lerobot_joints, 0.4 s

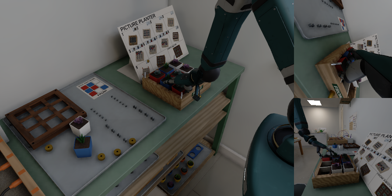R joints 39 42 126 -34 -38, 443 -325 78, -6 -43 -90, 99 -17 2, 69, tips 15 42 122, 26 143 97, 5 110 125. Torso joints 701. Base. Camera 220 476 730, 35 -68 -65, -89 -45 -1
{"j1.pos": 39.3, "j2.pos": 42.3, "j3.pos": 126.4, "j4.pos": -33.9, "j5.pos": -38.2, "grip.pos": 72, "thumb_x.pos": 14.6, "thumb_y.pos": 42.1, "thumb_z.pos": 121.8, "index_x.pos": 26.4, "index_y.pos": 143.3, "index_z.pos": 97.0, "middle_x.pos": 4.7, "middle_y.pos": 109.7, "middle_z.pos": 124.9, "t1.pos": 701.3, "forward.pos": 0.0, "left.pos": 0.0, "turn_left.pos": 0.0}

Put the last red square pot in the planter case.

{"j1.pos": 39.2, "j2.pos": 42.3, "j3.pos": 126.6, "j4.pos": -34.1, "j5.pos": -38.1, "grip.pos": 76, "thumb_x.pos": 17.3, "thumb_y.pos": 40.2, "thumb_z.pos": 120.8, "index_x.pos": 26.4, "index_y.pos": 143.4, "index_z.pos": 96.8, "middle_x.pos": 4.7, "middle_y.pos": 113.9, "middle_z.pos": 123.8, "t1.pos": 701.3, "forward.pos": 0.0, "left.pos": 0.0, "turn_left.pos": 0.0}
